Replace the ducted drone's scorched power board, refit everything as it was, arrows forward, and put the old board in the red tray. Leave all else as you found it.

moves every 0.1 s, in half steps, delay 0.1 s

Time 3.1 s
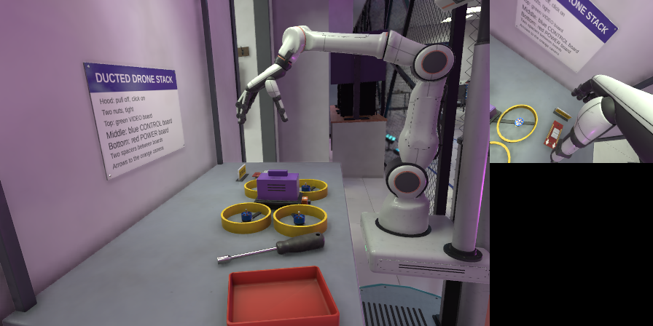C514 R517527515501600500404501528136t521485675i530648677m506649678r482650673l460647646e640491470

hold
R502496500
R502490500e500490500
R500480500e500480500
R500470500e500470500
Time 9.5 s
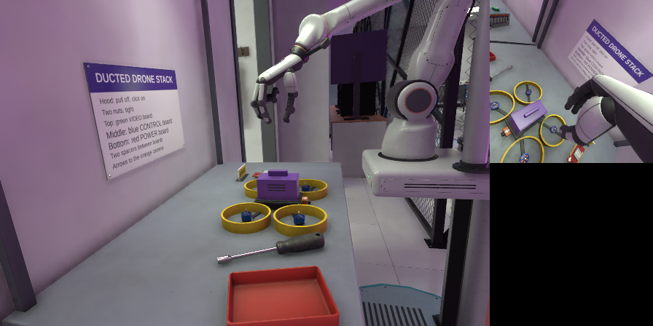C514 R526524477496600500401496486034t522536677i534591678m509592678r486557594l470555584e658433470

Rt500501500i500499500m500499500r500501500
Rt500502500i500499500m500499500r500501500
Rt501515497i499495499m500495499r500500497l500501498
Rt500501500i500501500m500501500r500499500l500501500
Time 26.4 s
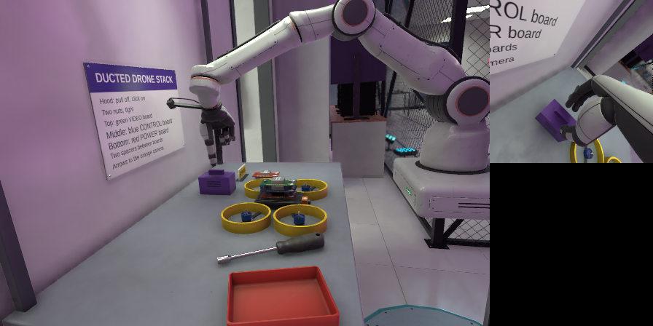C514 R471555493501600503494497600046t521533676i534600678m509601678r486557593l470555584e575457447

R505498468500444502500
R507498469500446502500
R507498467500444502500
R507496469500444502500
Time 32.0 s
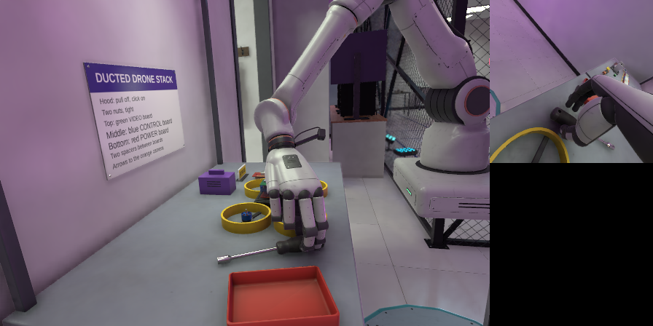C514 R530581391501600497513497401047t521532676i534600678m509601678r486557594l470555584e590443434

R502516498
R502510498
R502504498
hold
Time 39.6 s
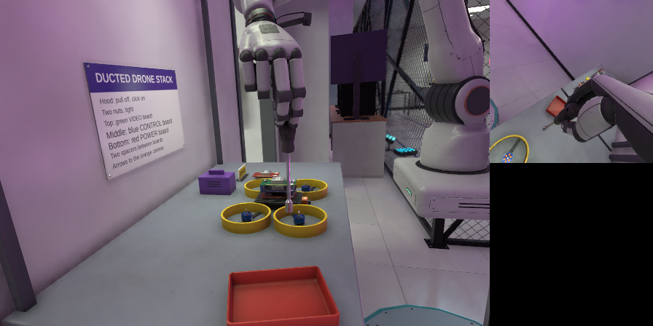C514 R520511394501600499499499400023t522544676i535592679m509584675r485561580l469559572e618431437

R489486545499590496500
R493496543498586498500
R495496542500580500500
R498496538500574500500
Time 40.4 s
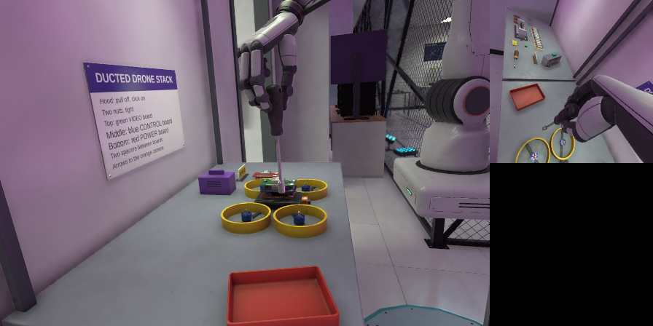C514 R517508409502600495410500457023t522544676i535592679m509584675r485561580l469559572e646428440

R504500527502554500500
R505500526504552501500
R504500527504552501500
R506498528502554500500
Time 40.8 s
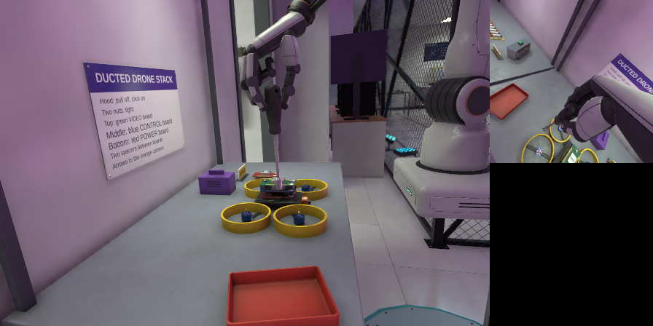C514 R518508415500600495400500497023t522544676i535592679m509584675r485561580l469559572e651428441

R508500528502556498500i497485496m499500500
R508500530502560498500
R509500537502570498500
R514500542502580498500
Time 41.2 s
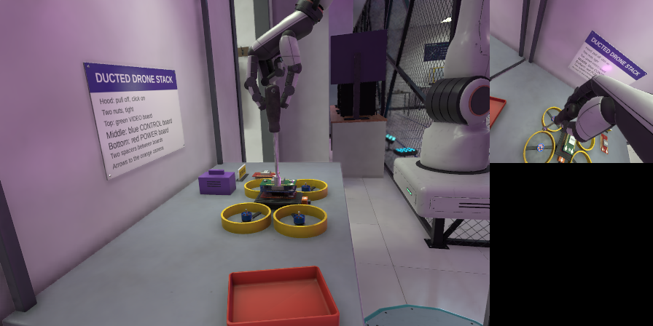C514 R519508422498600494409501541023t522544676i534592679m508584675r485561580l469559572e651428442

R517500544503586496500
R519500547503592496500
R522502550503594496500
R526502550503596495500
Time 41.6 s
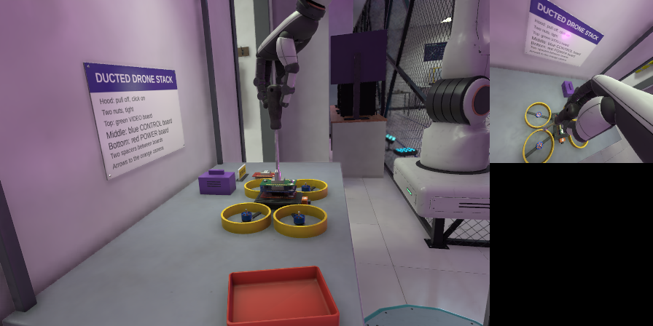C514 R523507432495600496453501588023t522544676i534592679m508584675r485561580l469559572e641428440

R528502551501594494500
R530502551501594494500
R532502552501592494500
R531502547501584494500
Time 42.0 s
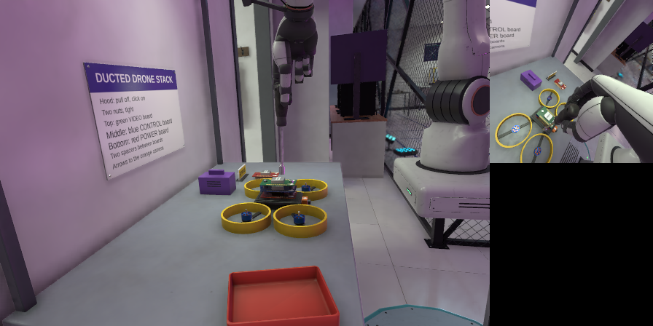C514 R529507443494600500523502597023t522544676i534592679m508584675r485561580l469559572e627429436

R527502538501570496500
R520502531501554496500
R516500522501538496500
R511500515501524496500
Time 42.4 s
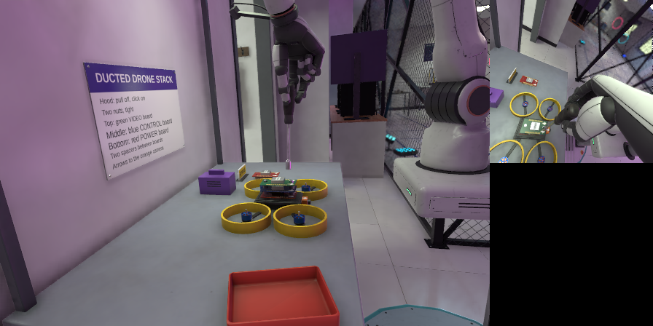C514 R534507450496600502566501576023t522544676i534592679m508584675r485561580l469559572e619430436

R507500508500510498500
hold
hold
hold
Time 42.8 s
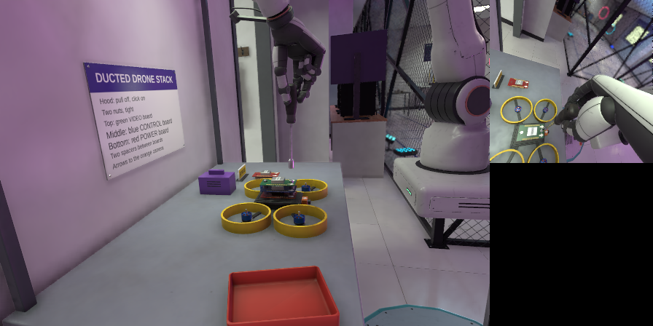C514 R535507451497600503571500571023t522544676i534592679m508584675r485561580l469559572e618430436

R502508502500500498500
R500518502498498498500
R497528504498496498500
R497530505498496498500
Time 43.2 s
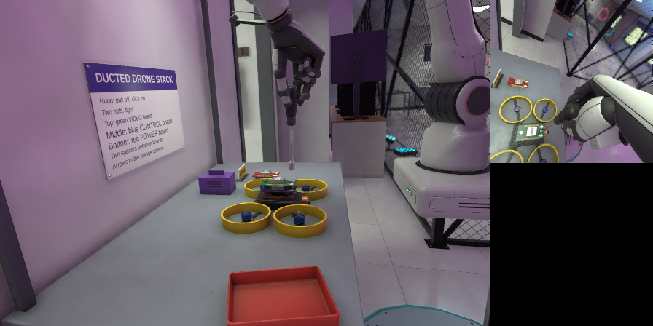C514 R535510452498600502570500571023t522544676i534592679m508584675r485561580l469559572e617431436

R497526504
R500516502500498500500
R504508501
R504502501
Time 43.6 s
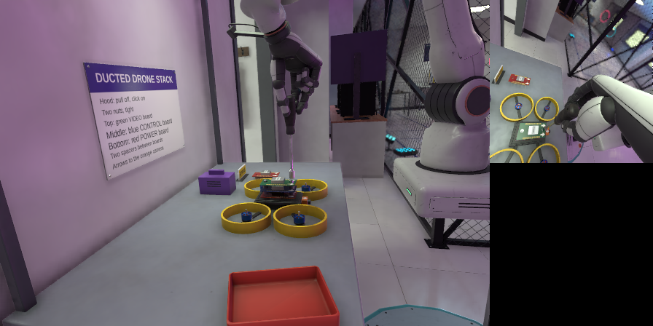C514 R534515452500600502569499573023t522544676i534592679m508584675r485561580l469559572e615431436

hold
hold
Rt504514496m501499499
hold
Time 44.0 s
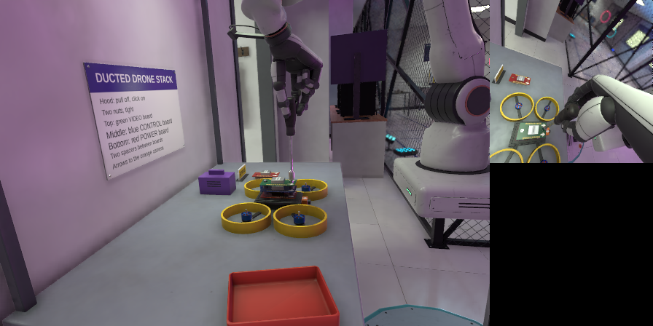C514 R534516452499600502569499573023t522544676i534592679m508584675r485561580l469559572e615431436

hold
hold
R500500500
hold
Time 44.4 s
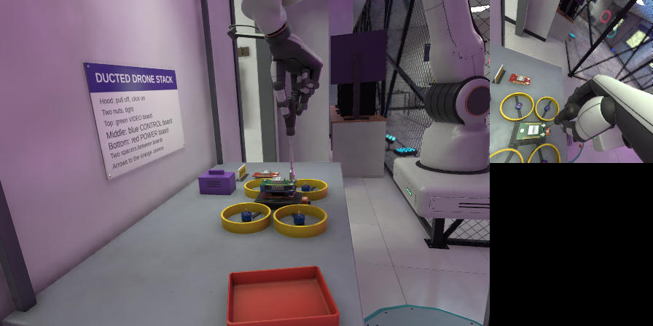C514 R534516452499600502569499573023t524544676i534592679m509584675r485561580l469559572e615431436

R500502502
hold
R502500502
R502502500
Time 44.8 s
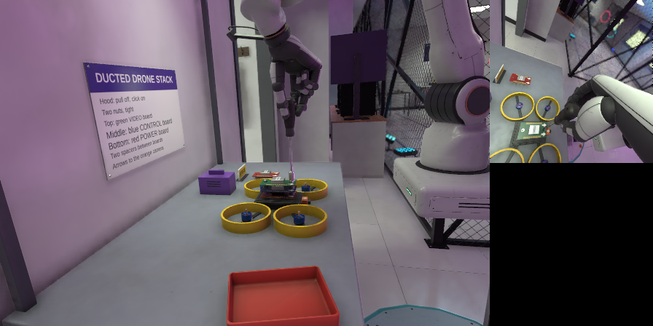C514 R533516452499600502569499573023t524544676i534592679m509584675r485561580l469559572e615431436

R504504501
R504504501
R502504500t502514496m500500501
hold
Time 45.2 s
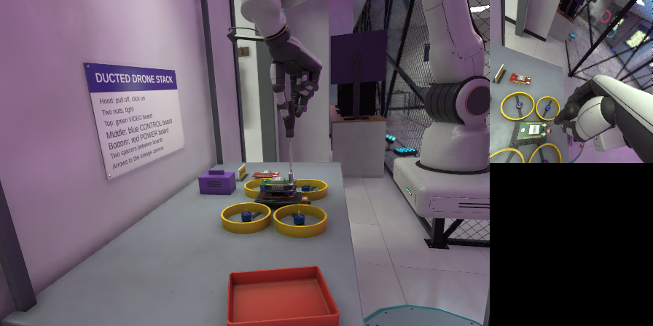C514 R534517452499600502569499573023t524544676i534592679m509584675r485561580l469559572e615431436

hold
hold
R504502503500488500500
R504500503500478500500
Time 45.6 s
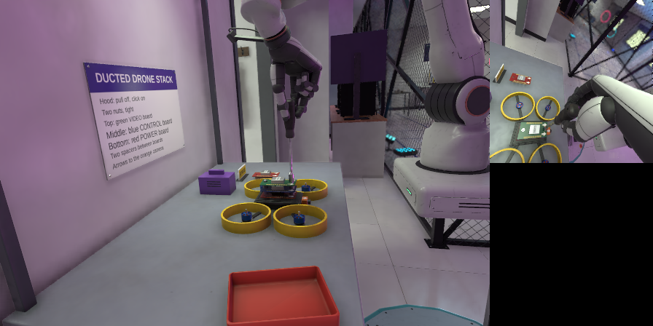C514 R533517452499600502568499573023t523544676i534592679m509584676r485561580l469559572e615431436

R504498501500474502500
R504496503500474502500
R504496503500484500500
hold
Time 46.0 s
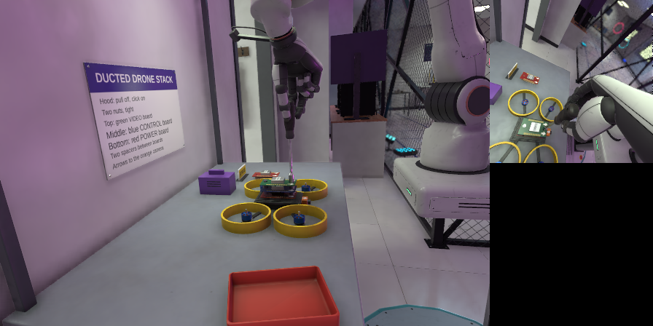C514 R534518452499600502553499585023t523544676i534592679m509584676r485561580l469559572e620430436

R502498500
hold
hold
R502500500
R502502502
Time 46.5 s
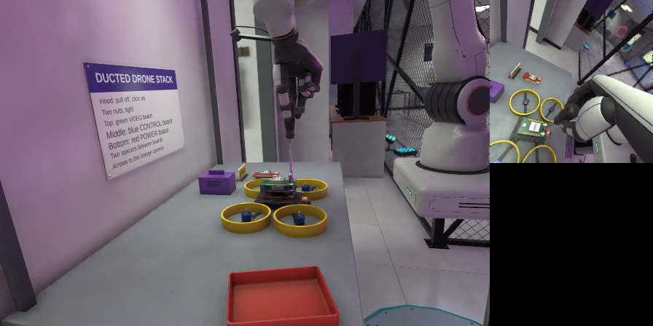C514 R534518452499600502553499585023t523544676i534592679m509584676r485561580l469559572e620430436

R502504502
R502504502
R502504500
hold
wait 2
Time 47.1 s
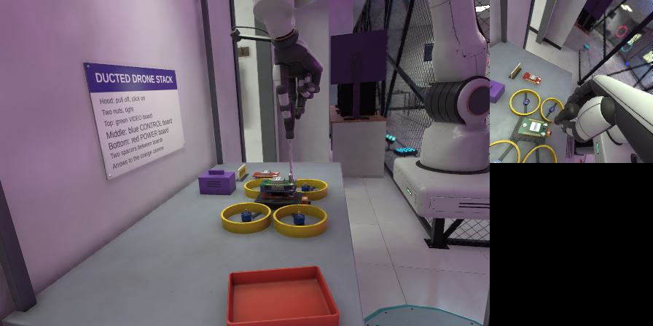C514 R534518452499600502553499585023t523544676i534592679m509584676r485561580l469559572e620430436

R504502501
R504498501t501514496m500501500
R502498500
R502498498
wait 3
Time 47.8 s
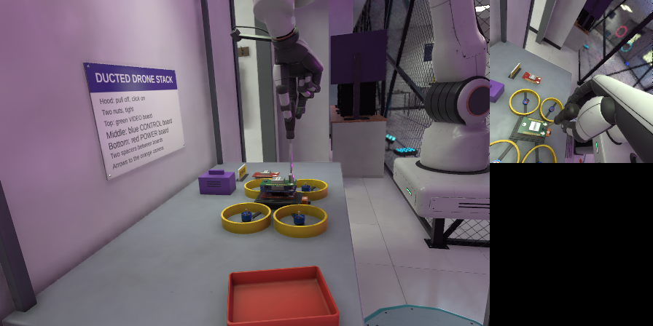C514 R534518452499600502553499585023t523544676i534592679m509584676r485561580l469559572e620430436

R502498502
R501500504
R501502504
R502504502
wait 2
Rt501507498i499492498
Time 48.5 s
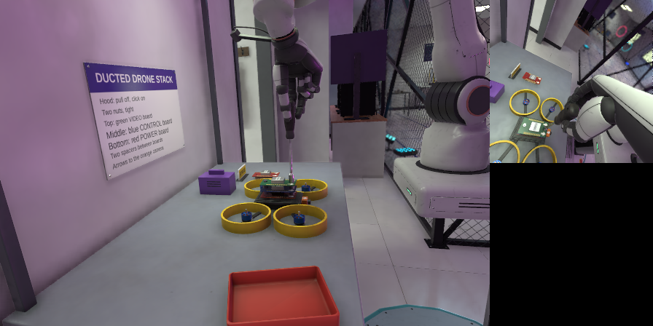C514 R534518452499600502553499585023t523544676i534592679m509584676r485561580l469559572e620430436

R502500502t501500500i500499500
R502500502500506500500t500499500i500501500m500501500
R500500502498514500500t500499500i500502500m500502500
R497500504498526500500t500498500i500502500m500503500
R496502507498536500500t500498500i500503500m500504500
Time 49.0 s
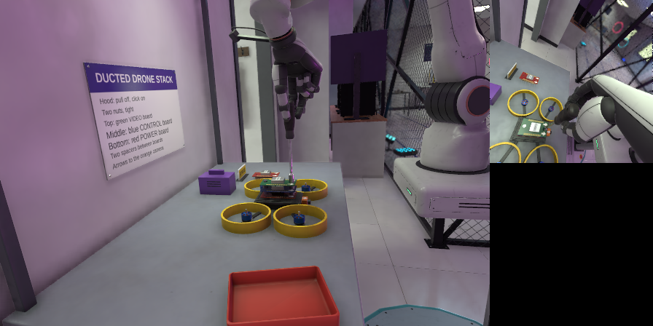C514 R533518452499600501562500579028t523542676i534595679m509586676r485561580l469559572e617431436

R496502507498542498500t500491500i500507499m500511501r500497504l501498504
R496502507496540497500t499492500m500512501r501496505
R497500505498530500500i500503500m500509502r500498509l501498508
R499500504498522500500m500505501r500499506l501499506
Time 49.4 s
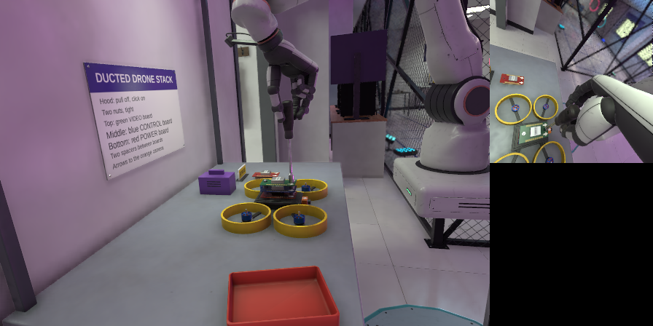C514 R532518453500600500580500560044t522534676i534601678m509597677r486558584l469557576e610433437

R502498502498532500500m500502501
R502500502500548500500r500500503l500500502
R501500504500568500500i500500499r500500503l500500503
R503500505498582500500r500500503
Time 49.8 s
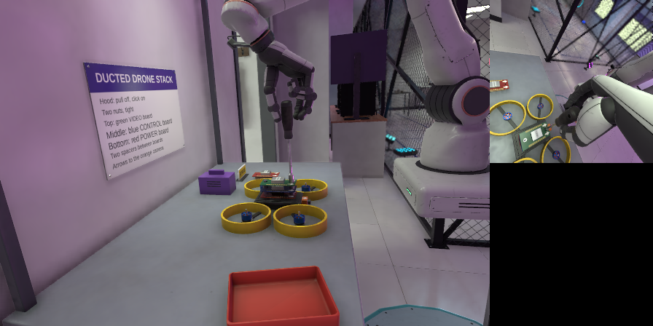C514 R532519453500600501597500525047t522533676i534600678m509600678r486558591l469556582e602436439

R505498505498588500500r500500503
R505498505498590500500l501499501
R505498503498590500500
R505498503498588502500
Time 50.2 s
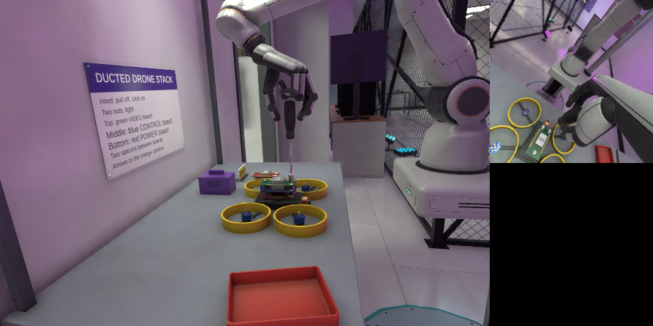C514 R532519454501600501594499467047t522533676i534601678m509600678r486557593l470556584e599438444

R505496503498572502500
R505496503498552502500t500502500i500498500m500497500
R504498501500526502500t500504500i500496500m500495500
hold
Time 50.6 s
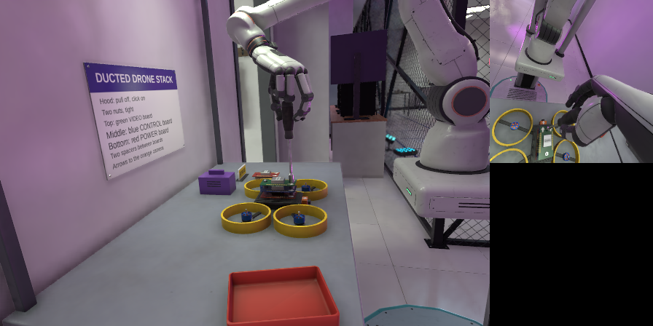C514 R533519454501600500567499426043t522534676i534599678m509598678r486557594l470555584e603436449

Rt500503500i500496500
Rt499500500i499500500
R502498500500500502500t500506499i499498500m500497499r500500498l500501498
Rt500499500i500501500m501500500r500499500l501500500
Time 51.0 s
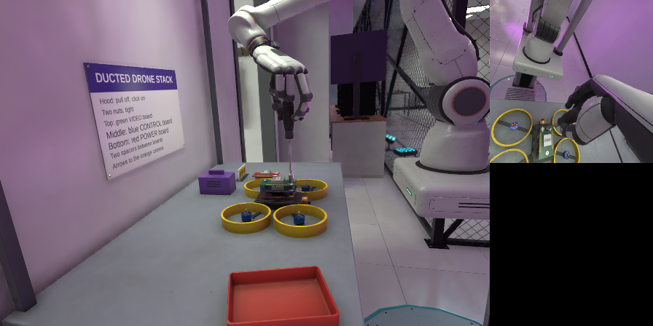C514 R533519454500600500567500426037t521537676i533596678m509595678r486557593l470555584e604436449

Rt500505499i500497499m500497499r500500499l500500499
Rt501510498i500494499m500495499r500501496l500501497
Rt501515497i499492499m499492498r500500496l501501496
Rr500500496l501501496
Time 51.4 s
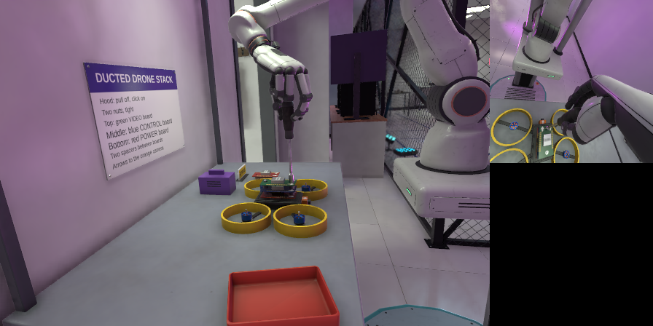C514 R533519454500600500567500426028t522543675i533590677m509594678r486558590l470556581e604436449

Rt500511497i499496499m499490497r500500496l501501497
Rt500511497i500497499m500489496r500501496l501501497
Ri500497499r500501496l500501497
Rt500512497r500501496l500501497
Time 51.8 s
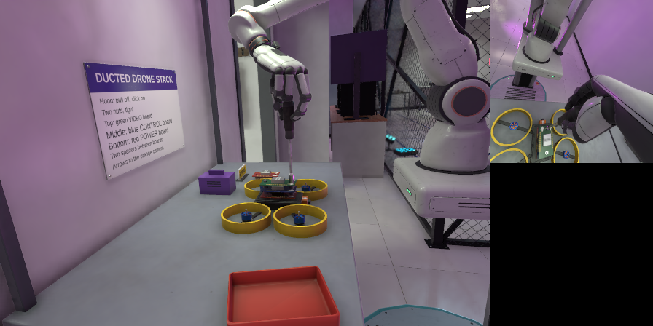C514 R533519454500600500567500426026t522544675i533587676m509594678r486558585l470558577e604436449

Rt500516496i499496499m499487496r499501496l500501497
R503504496t501527491i499491497m499482493l500501497
R502508492t501528490i499490497m499481493r499501498
R501510494500494500500t501529490i499490497m500480493r500502498
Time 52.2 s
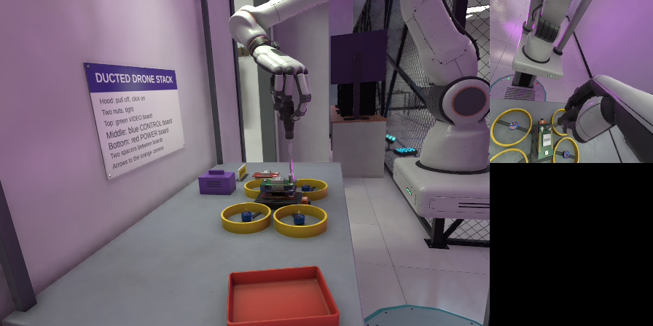C514 R533519453500600500567500426024t523545675i533586676m508593677r486559581l469559573e604436449

R500512498500484500500l500500499
R500512500500466500500r500502498
R500514500500448500500m499480492
R500514498500438498500t502529490m499482493
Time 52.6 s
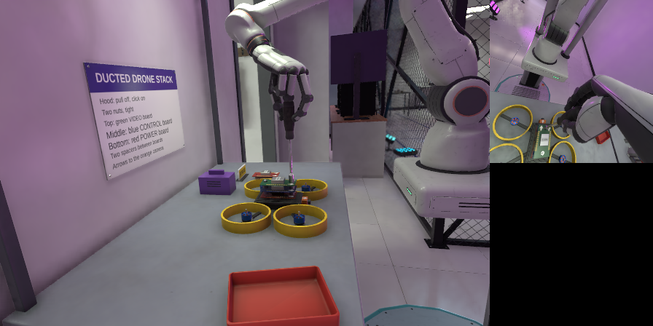C514 R532519453499600500583501444023t525545675i533586676m509592677r486561579l469559572e602437447

R500514498500440498500
R500514498500462498500
hold
R502514500501496496500
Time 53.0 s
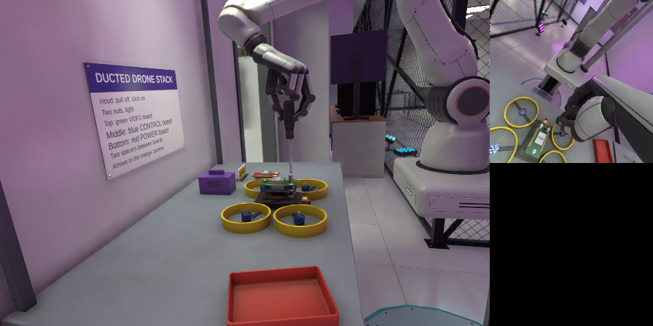C514 R532519453499600500595501469022t532546675i533588676m508590677r486561579l469559572e600437445

hold
hold
R502512500
hold
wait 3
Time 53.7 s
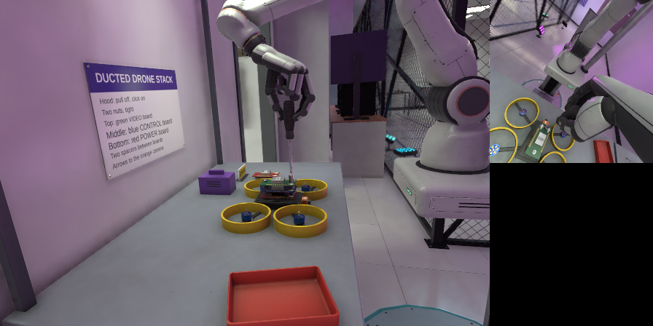C514 R532519453500600500595500469022t532546675i533588676m508590677r486561579l469559572e599438445

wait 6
R502510500500478500500
R502506500500454500500t493526491m500486495
R502506498500428500500t492524492i498489497m500487495
R502506498500408500500t490523492m500489496
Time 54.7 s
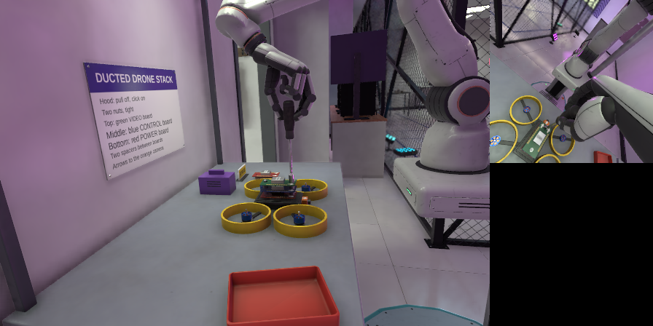C514 R532519453499600500600501499021t534546675i533588676m508589677r486561579l469559572e600437442

R503506496502398498500
R501504496502400498500t491522492i499490497
R501504496502400500500t493522493i499491498
R502504498502400500500i499492498
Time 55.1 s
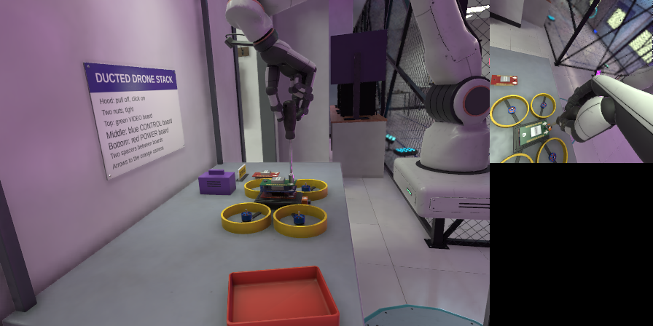C514 R532518452500600499574500567023t529545675i533587676m508591677r486561579l469559572e611433436

R505502497502400500500t496523493
R505502497502398502500
R505502497500400502500
R507500497500400502500
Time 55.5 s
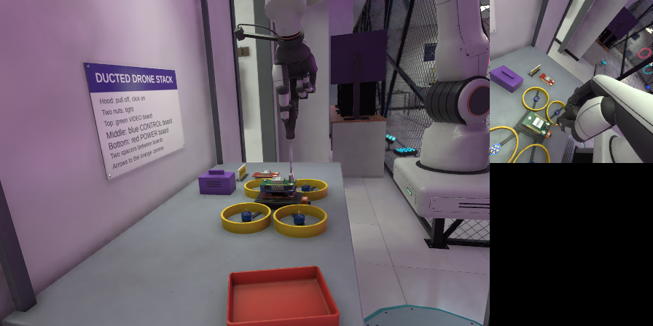C514 R532519452501600500508500600023t529545676i533587677m508591678r486561579l469559572e631428438

R506500499502402502500
R506498499499404504500
R504498499499422504500t498523493
R504498501499444504500
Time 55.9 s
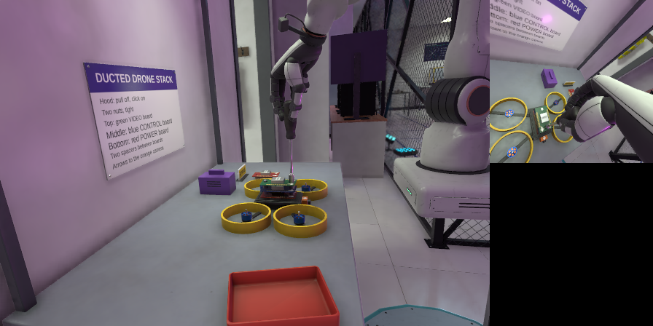C514 R533519451501600500443501582023t529544676i533587677m508591678r486561579l469559572e653429441

R502496500499470504500
hold
hold
R501500506500480500500t498516495i499496499m500490496l500501499
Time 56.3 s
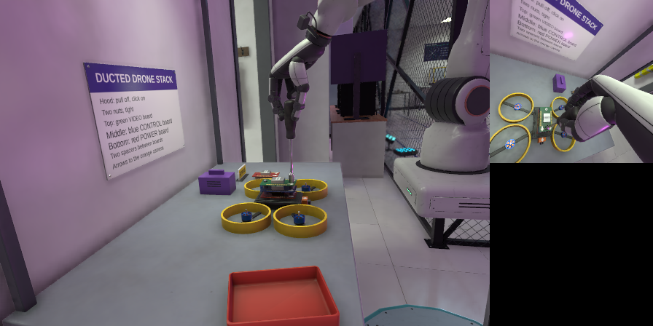C514 R533519451500600500433500574023t529545676i533587677m508591678r486561579l469559572e658429441

R500500512500458500500t498512496i500498499m500492497
R502500511500452502500l501500500
R501500504500454502500t499513496i500497499m500491496
R502498502500454502500t499515496i499496499m500490496
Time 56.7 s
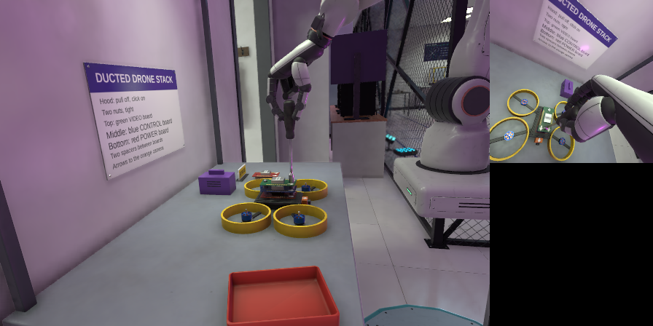C514 R533519452501600500413501549024t529544676i533588677m508592678r486561579l469559572e663431439

R502498502500456502500
R501498504500456502500t499514496
R499498504498458502500
R499498504498458502500
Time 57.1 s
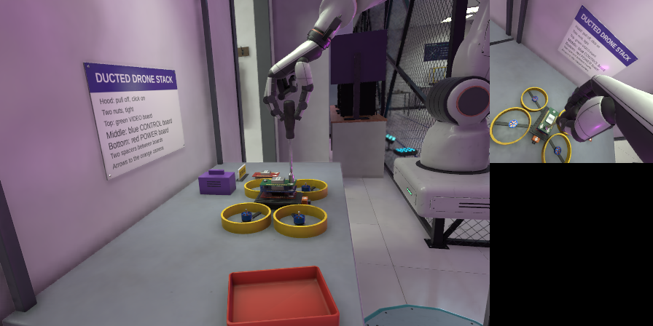C514 R533519453501600500402501518024t530545676i533588677m508592678r486561579l469559572e664431435

R500498502500458502500
R500498502500458502500
R502498502498456502500
R500498502498454502500
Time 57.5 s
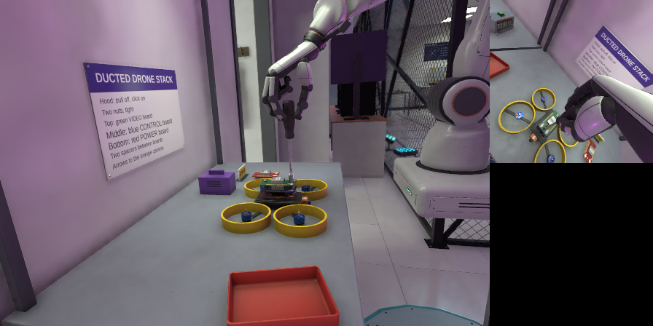C514 R533519453501600501401501485024t530545676i533588677m508592678r486561579l469559572e660430433

R500498502500452502500
R500498502498450500500t500513496
R500498502498442500500
R500500502498436500500
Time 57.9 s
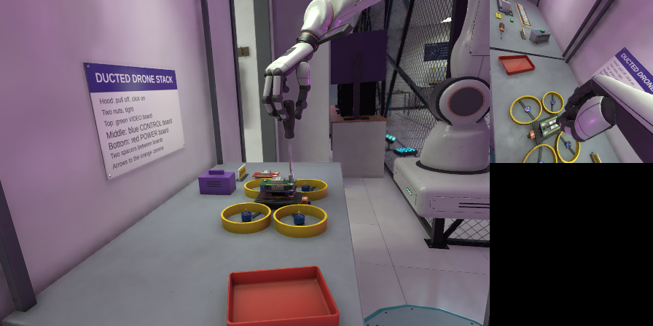C514 R533519453500600501415500448024t531545675i533588677m508591678r486561579l469559572e650428435

R500500502498430500500
R500500502498420500500
R500502502500410498500
R500502500500404498500
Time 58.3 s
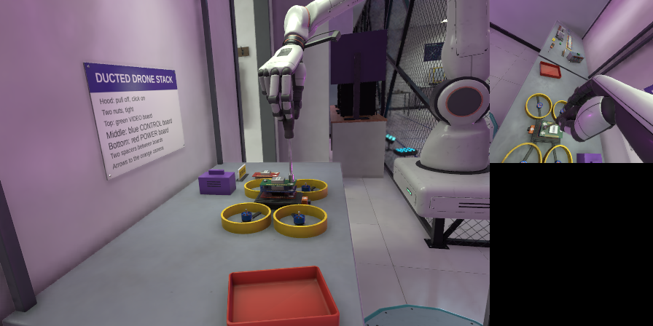C514 R533519453498600501459500409024t531545675i533588677m508591678r486561579l469559572e632428443

R500502500499406496500
R502502500499422496500
R502504500499446496500t499509497i499497499m500493497
Rt500503499i500499500m500498499
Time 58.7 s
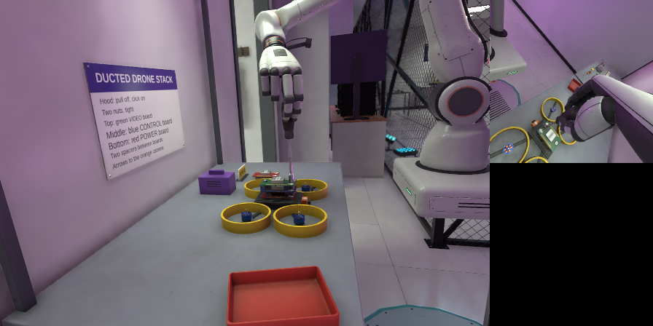C514 R532519453498600500511500401024t531545675i533588677m508591678r486561579l469559572e619431448

R502502500501502496500t500499500i500501500m500501500
R504500501500518498500m500502500
R504500501500528498500t499498500i500502500m500502500
R504500501500542498500t500498500i500503500m500502500
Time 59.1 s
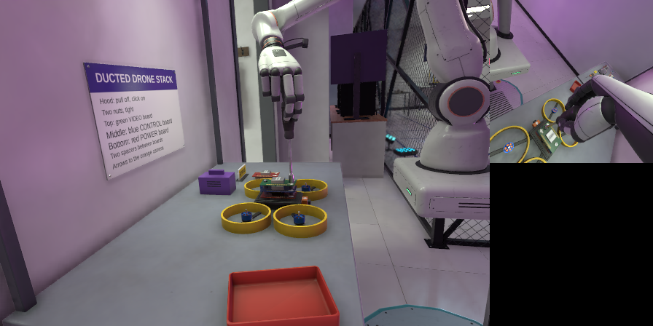C514 R532519453500600500505500400028t532543675i533590677m508593678r486561579l469559572e618431448

R502500500500558500500t498494500i500507500m500506500r500499502l500499502
R504496501500576502500t494492501i500508501m500507500
R504496501500590502500t493493501r500497509l501497507
R504496501500592502500t493495501i501504501r500498506l501498504
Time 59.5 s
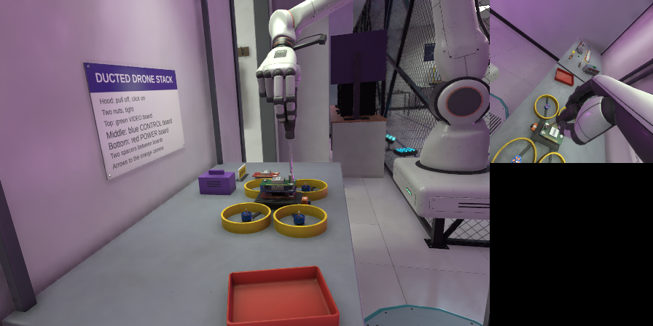C514 R532519453502600500452501412043t526535676i533598678m508600678r486559583l469558575e632428443

R504496499500584502500r500496506l501498508
R504496499501578504500t497499500r500498505
R502496498501566504500l501499506
R502496498502556502500r500500503
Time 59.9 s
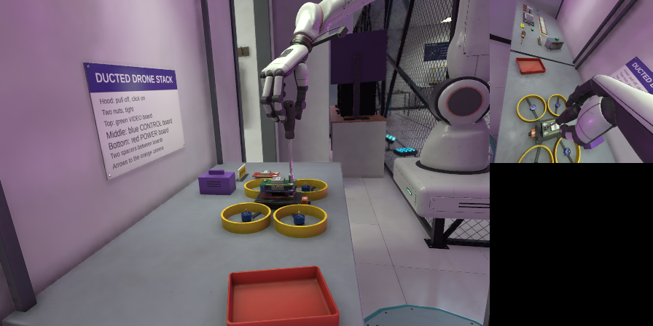C514 R533519453501600499412500453046t522533677i534600678m508601678r486556591l469555583e650428435

R502498498502554500500r500501502
R502498500502550500500t500499500r500501502
R502498500502546502500
R502498498502542502500
